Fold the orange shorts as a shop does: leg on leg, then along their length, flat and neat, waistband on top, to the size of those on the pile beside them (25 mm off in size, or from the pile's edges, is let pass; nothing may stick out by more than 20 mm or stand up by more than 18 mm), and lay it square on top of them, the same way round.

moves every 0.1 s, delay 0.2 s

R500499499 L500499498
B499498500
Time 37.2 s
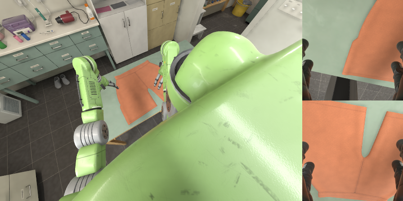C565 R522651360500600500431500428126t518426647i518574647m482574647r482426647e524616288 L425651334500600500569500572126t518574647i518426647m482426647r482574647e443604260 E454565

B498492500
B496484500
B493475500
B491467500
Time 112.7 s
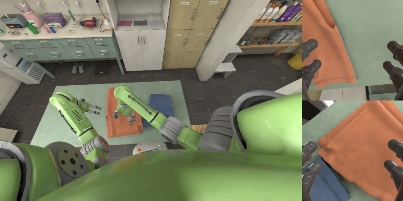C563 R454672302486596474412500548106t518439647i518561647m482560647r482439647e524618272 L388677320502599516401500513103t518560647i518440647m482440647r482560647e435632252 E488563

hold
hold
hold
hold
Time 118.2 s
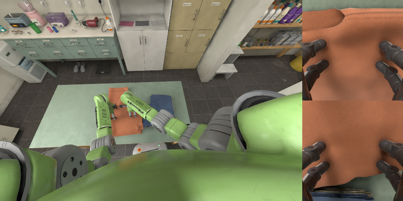C563 R460713332500600500488500599078t518453646i518547646m482547646r482453646e515625283 L417713327500600500488500599077t518546646i518453647m482453647r482547647e442636255 E488563

Rt500505500i500495500m500495500r500505500 Lt500495500i500505500m500505500r500495500
Ri500495500m500495500r500505500 Lt500495500i500505500m500505500r500495500
Rt500505500i500495500m500495500r500505500 Lt500495500i500505500m500505500r500495500
Rt500505500i500495500m500495500r500505500 Lt500495500i500505500m500505500r500495500
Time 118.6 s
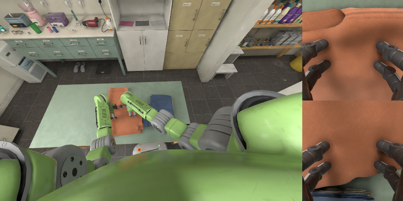C563 R460713332500600500488500599067t518459646i518543646m482543646r482456646e515625283 L417713327500600500488500599068t518541646i518456647m482457647r482543646e442636255 E488563

Ri500495500m500495500r500505500 Lt500495500i500505500m500505500r500495500
Rt500504500i500495500m500495500r500505500 Lt500495500i500505500m500505500r500495500
Rt500505500m500495500r500505500 Lt500495500i500505500m500505500r500495500
Ri500495500m500495500 Lt500495500i500505500m500505500r500495500
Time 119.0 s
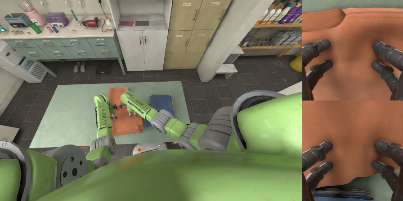C563 R460713332500600500488500599059t518464646i518539646m482538646r482460646e515625283 L417713327500600500488500599060t518536647i518460646m482460646r482539647e442636255 E488563

Rt500504500m500495500r500505500 Lt500495500i500505500m500505500r500495500
Rt500504500i500495500m500495500 Lt500495500i500505500m500505500r500495500
Rt500505500m500495500r500505500 Lt500495500i500505500m500505500r500495500
Ri500495500m500495500 Lt500495500i500505500m500505500r500495500
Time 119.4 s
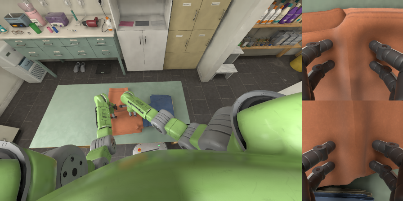C563 R460713332500600500488500599052t518468646i518536646m482534646r482463646e515625283 L417713327500600500488500599051t518530647i518463647m482464647r482536647e442636255 E488563

Rt500505500m500495500r500505500 Lt500495500i500505500m500505500r500495500
Rt500505500i500495500m500495500 Lt500495500i500505500m500505500r500495500
Rt500505500m500495500r500504500 Lt500494500i500505500m500505500r500495500
Rt500505500i500495500m500495500r500504500 Lt500494500i500505500m500505500r500494500
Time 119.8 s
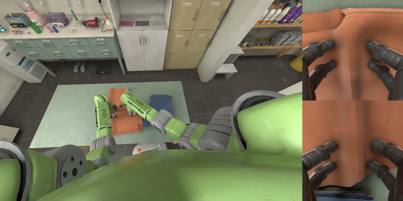C563 R460713332500600500488500599046t518472646i518534646m482530647r482466646e515625283 L417713327500600500488500599043t518526647i518466647m482467647r482533647e442636255 E488563

Rt500505500m500495500r500504500 Lt500494500i500505500m500505500
Rt500505500i500496500m500495500r500504500 Lt500494500i500505500m500505500r500494500
Rt500505500i500495500m500495500r500504500 Lt500494500i500505500m500505500r500494500
Rt500506500m500495500r500504501 Lt500494500i500505500m500505500r500494500
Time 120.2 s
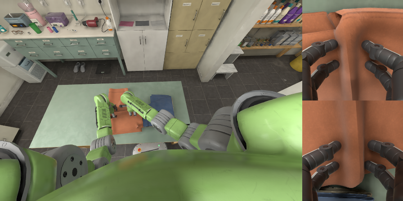C563 R460713332500600500488500599036t518477647i518530646m482525647r482470646e515625283 L417712327500600500488500599032t518519647i518471647m482472647r482528647e442636255 E488563

Rt500506500i500496501m500495500r500504501 Lt500493500i500505500m500505500r500494500
Rt500506500i500496501m500495500r500504501 Lt500493500i500505500m500506500r500494500
Rt500506499i500495500m500494500r500505500 Lt500493499i500505500m500506500r500494500
Rt500507500i500494500m500494500r500506500 Lt500492499i500506500m500506500r500494500
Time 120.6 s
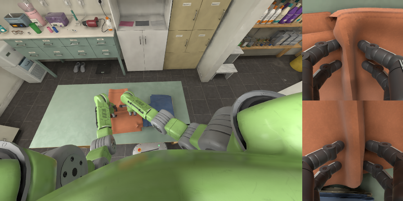C563 R460712332499600500488500599029t518482647i518526646m482521647r482474647e515625283 L417712327500600500488500599022t518514647i518475647m482475647r482523647e442636255 E488563

Ri500494500m500494500r500506500 Lt500493499i500506500m500506500r500494500
Rt500506500i500494500m500494500r500505500 Lt500493499m500506499r500493499
Rt500507499i500494500m500493500r500506500 Lt500497499i500506499m500507499r500493499
Rt500508499i500493499m500493499r500506500 Lt500499499i500507499m500507499r500493499
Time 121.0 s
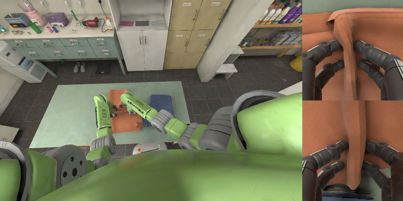C563 R459712332499600500488499599018t518488648i518522647m482515647r482480647e515625283 L417712327500600500488500599011t518507648i518480647m482481647r482516647e442636255 E488563

Rt500508499i500493499m500492499r500506500 Lt500499499r500494500
Rt500502499m500492499r500506500 Li500502500m500506500r500494500
Ri500498499m500492499r500507499 Lm500506499r500494499
Rm500497498r500508499 L500502499m500507499r500493499
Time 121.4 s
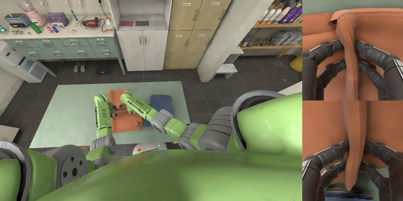C563 R459712332499600501488499599012t518492648i518519647m482512648r482484647e515625283 L417712327500600500488500599009t518507647i518482647m482485647r482511647e442636255 E488563

Rr500508499 Li500501499m500503499r500492499
Rt500513494i500483494m500480491r500518492 Lt500494497i500509497m500510496r500491496
Rt500523488i500468485m500466481r500531482 Lt500483491i500525489m500526487r500476486
Rt500530481i500459475m500456469r500540471 Lt500474484i500538479m500539476r500464474
Rt500528482i500462477m500457470r500539473 Lt500472482i500541476m500542473r500461471
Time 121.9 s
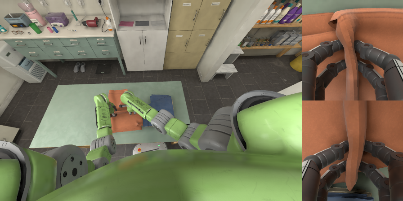C563 R459712332499600500488499599007t518493647i518516646m482510647r482489647e514625283 L417712327500600500488500599007t518506647i518482647m482486647r482508648e442636255 E488563

Rr500538474 Li500540476m500541473
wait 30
R502499498 L500498498
R501495498 L499494498
R500492499 L498490499
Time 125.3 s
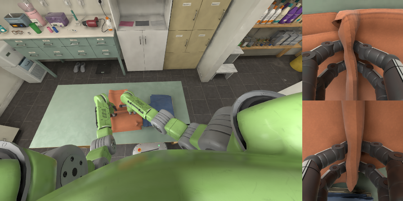C563 R459712332499600500488500599004t518494646i518514645m482509647r482490646e515625283 L417712327501600500488500599004t518504646i518484646m482487646r482507646e442636255 E488563

R499489499i500464478 L498488499
R499487499 L498487499
R499487498 L498486499
R499486499501501500500 L498486499501500501500
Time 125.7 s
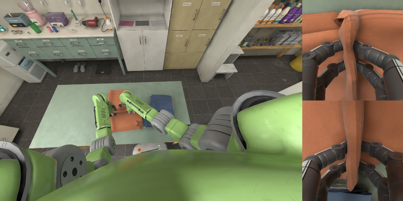C563 R459709331500600500488500599004t518494646i518513645m482509647r482490646e515624282 L417709326500600500488500599003t518504646i518484646m482487646r482507646e442636254 E488563

R499485499502501500500 L498485499502500501500
R500484499503500500500 L499485498502500500500
R500484499503500500500 L499483499503500500500
R500485499503500500500 L499484498503500501500
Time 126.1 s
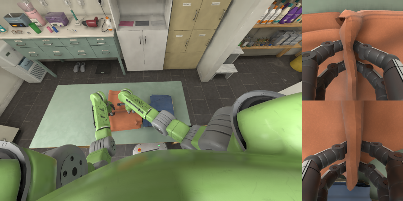C563 R458703331500600502488498599004t518494646i518513645m482509647r482490646e516623281 L416703326500600502488498599003t518504646i518484646m482487646r482507646e443635253 E488563

R500484499503500500500 L498483499503500501500
R500483499503500500500 L499483499503500500500
R500482499503500500500 L499482499503500500500
R500483499503500501500 L499482499503500501500
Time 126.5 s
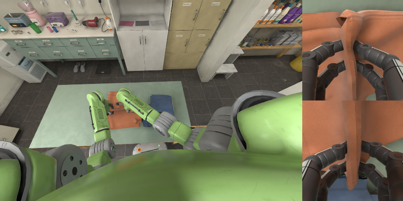C563 R457696331499600507488493599004t518494646i518513645m482509647r482490646e517622279 L415696326500600507488493599003t518504646i518484646m482487646r482507646e443634250 E488563

R499483499503500501500 L498482499503500501500
R499482498503500500500 L499482498503500501500
R500482498503500500500 L499482499503500500500
R500482499504501500500 L499482499503500500500
